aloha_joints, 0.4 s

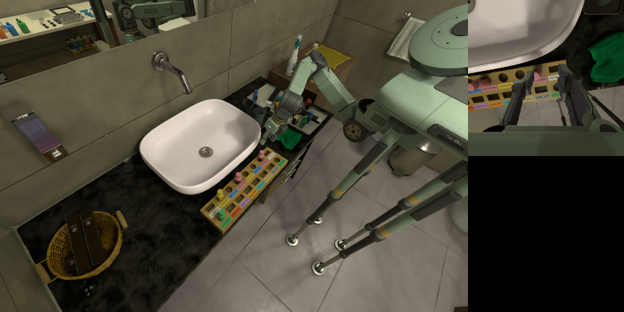R joints 4 111 -75 121 -75 96 118, 453 342 156, 21 1 -98, 4 -100 -1, 44. Torso joints 617. Base. Camera 38 905 864, 46 -42 -78, -60 -80 7
[0.062, 1.943, -1.310, 2.117, -1.306, 1.682, 2.058, 0.36, 0.617, 0.000, 0.000, 0.000]

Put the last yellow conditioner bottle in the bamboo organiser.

[0.370, 1.871, -1.210, 2.255, -1.307, 1.715, 1.899, 0.36, 0.617, 0.000, 0.000, 0.000]
